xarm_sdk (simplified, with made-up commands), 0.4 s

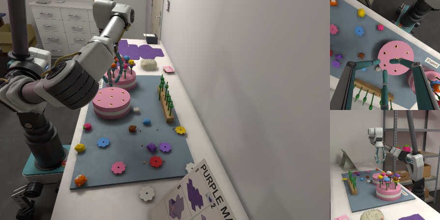R 433 -85 211, 0 0 -100, 0 100 0, 32, tips 0 -22 199, 19 11 200, -19 11 200. Base. Camera 505 -844 652, 20 76 -62, 98 -17 11
arm.set_servo_cartesian([433.1, -84.7, 211.3, 180.0, -0.3, -180.0])
arm.set_gripper_position(155)
arm.move_thumb(0.0, -22.3, 199.4)
arm.move_index(19.5, 11.3, 199.7)
arm.move_middle(-19.3, 11.4, 199.7)
base.move(0.0, 0.0, 0.0)

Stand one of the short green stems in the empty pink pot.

arm.set_servo_cartesian([449.9, -88.1, 207.4, 179.8, -0.3, -179.5])
arm.set_gripper_position(159)
arm.move_thumb(0.0, -22.2, 199.6)
arm.move_index(19.7, 11.5, 199.8)
arm.move_middle(-20.0, 11.8, 199.8)
base.move(-0.3, -0.1, 0.0)
